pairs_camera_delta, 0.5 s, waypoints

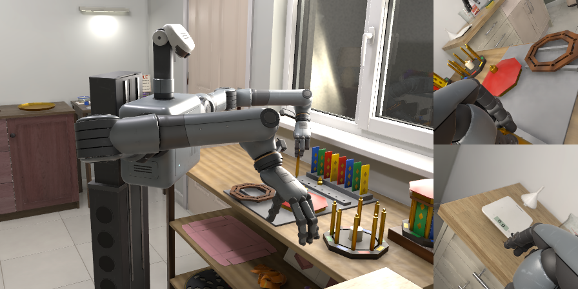R 166 182 994, -2 96 27, 66 21 -72, 96, tips 17 -13 122, 29 106 123, 6 107 125, -18 107 121. L 346 37 1891, -2 96 26, 8 -26 96, 3, tips 17 -35 123, 24 -54 125, 6 -55 125, -13 -40 64. Base. Camera 665, 2 -96 -27

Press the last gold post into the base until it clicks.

R: position x=+0 y=+1 z=+0 | L: position x=-2 y=-14 z=-4 grip=-3 thumb thumb_x=+2 thumb_y=-15 thumb_z=-6 index index_x=-1 index_y=+10 index_z=-3 middle middle_x=+0 middle_y=+9 middle_z=-4 ring ring_x=+0 ring_y=+0 ring_z=-5 | base forward=+0 left=+0 turn_left=+0.0
